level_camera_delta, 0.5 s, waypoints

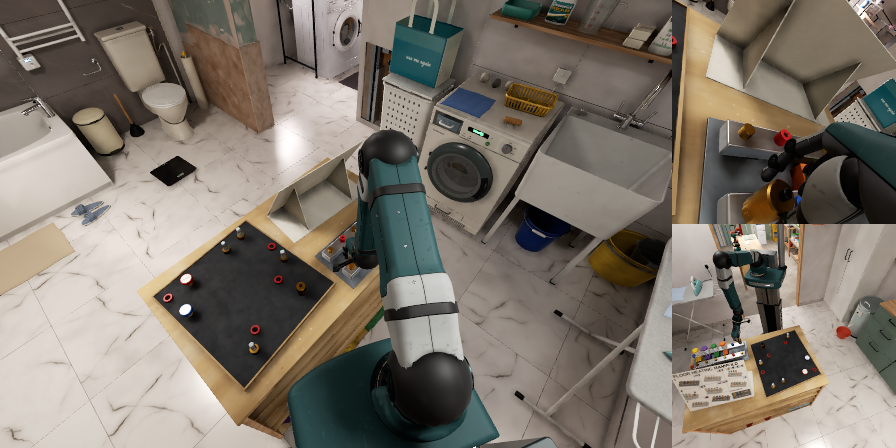R 56 901 550, 0 100 0, -12 0 99, 9, tips -2 30 125, 34 64 126, 6 44 70. Base. Head -18 52. Camera 1001, 0 79 62, 100 0 0

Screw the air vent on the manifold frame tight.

R500500500500500500491t517513498i489485495m500500499 B500500500
